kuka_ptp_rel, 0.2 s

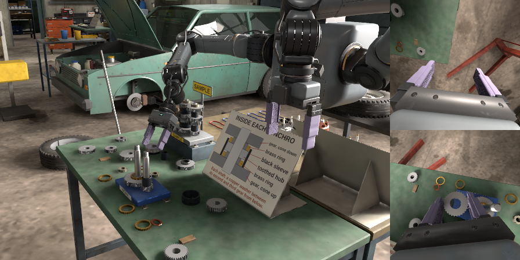R joints 91 71 -111 122 -34 -24 -76, 513 -270 218, 59 25 -77, 39 -92 0, 57. L joints 144 39 -139 95 -78 38 131, 500 343 446, 0 0 -100, 0 100 0, 94. Torso joints 552. Base. Camera 1099 861 732, -53 -78 -34, -83 56 1

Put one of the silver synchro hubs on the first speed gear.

R: PTP_REL {A1 -0.28, A2 2.80, A3 1.03, A4 -1.10, A5 -1.57, A6 -2.20, A7 3.93}
R: GRIP(47.3)
